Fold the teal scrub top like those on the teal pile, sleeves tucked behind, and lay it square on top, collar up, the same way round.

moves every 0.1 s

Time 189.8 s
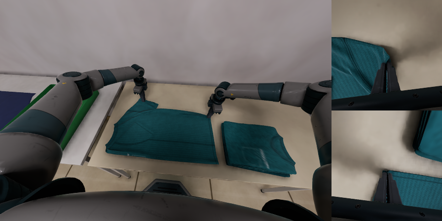C553 R581672370500600504492504400003e632564312 L458669406499600501526499597004e411575338 E505552

R499484491504500500500 L498470481501500499500
R499484489504500500500 L498470477501500499500
R499483489504500500500 L497470474501501500500
R499484488504500500500e509490493 L497472472501501500500
R499485487504500500500e509489493 L497473471
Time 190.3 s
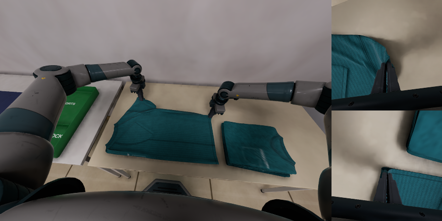C553 R581665366500600510492510401003e637560308 L457656397500600504527496596004e400567335 E505552

R499486486504500499500e508492493 L497475470
R498486485504500499500e510493491 L497476468501501500500
R498488484504500499500e508496492 L497479467
R498489484504500500500e508496492 L497482465501501500500
R498490484504500500500 L497483464
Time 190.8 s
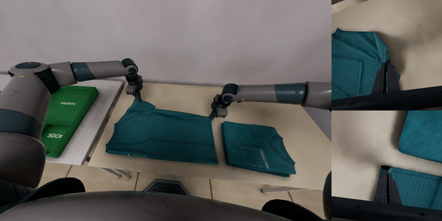C553 R581661360501599516492516402003e641557304 L457647384500600506528494596004e389561330 E505552

R498491483504500500500 L496486463
R499493483504500500500 L496489463501500500500
R499494483504500499500 L497491463501501499500
R499496483504500499500 L497495462e484496489
R498497482504500499500 L496497463501501500500
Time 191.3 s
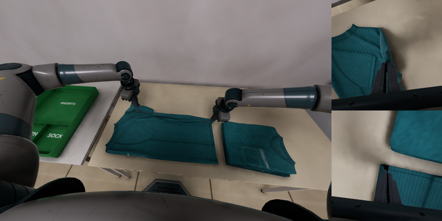C553 R580658354502598522492522403003e645556300 L455643368501600508529493596004e381559325 E505552

R498499482504500500500 L496500463
R498500483504500500500 L497502463501501500500
R499502483504500500500 L497506463
R498503484504500500500 L497508464
R498505484504500500500 L496511465501500500500
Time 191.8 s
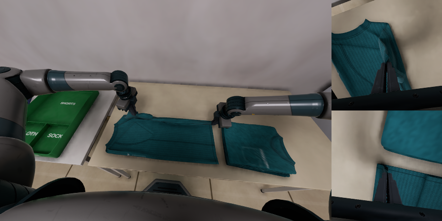C553 R579658347502596528492528404003e648558296 L454644353501600509530491595004e375560320 E505552

R499505484504500499500 L496513466
R499507485504500499500e501508497 L497516467501501500500
R498508485504500500500 L498518469e495510494
R498509487504500500500 L498520471501501500500
R499510488505500500500 L497522473
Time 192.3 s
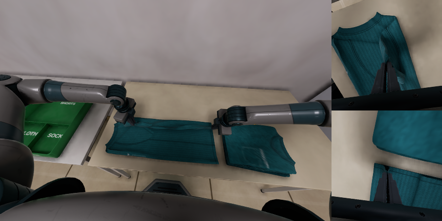C553 R579661341503594533492533406003e650562293 L453651340501599511531490595004e372565317 E505552

R499511488505500499500 L498524475501501500500
R499511489504500499500 L498525477501501500500
R499511491504500500500 L498524480
R499511493504500500500 L498523483501500500500
R500510493 L498520486501500500500
